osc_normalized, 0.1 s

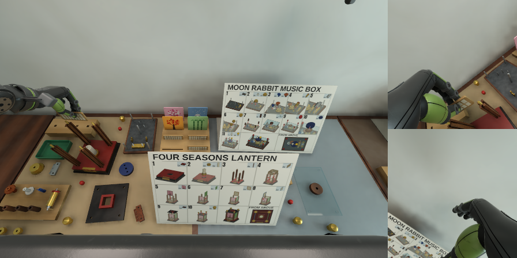R 530 -289 571, -1 0 -100, 100 0 -1, 96, tips 15 -12 123, 21 106 124, 4 106 125, -13 107 122, -28 104 102. L 462 407 251, 6 0 -100, -100 7 -6, 0, tips 16 -40 125, 25 -54 126, 7 -54 126, -10 -43 56, -22 -42 51. Base. Head 0 55. Camera 95 1 684, 57 0 -82, 0 -100 0

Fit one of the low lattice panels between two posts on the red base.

[0.000, 0.000, 0.000, 0.000, 0.000, 0.000, -1.00, 0.000, 0.000, 0.000, 0.000, 0.000, 0.000, 0.000, 0.000, 0.000, 0.000, 0.000, 0.000, 0.000, 0.000, 0.000, 0.001, -0.002, -0.038, 0.000, 0.000, 0.000, 1.00, 0.000, 0.000, 0.000, 0.000, 0.000, 0.000, 0.000, 0.000, 0.000, 0.000, 0.000, 0.000, 0.000, 0.000, 0.000, 0.000, 0.000, 0.000, 0.000, 0.000]
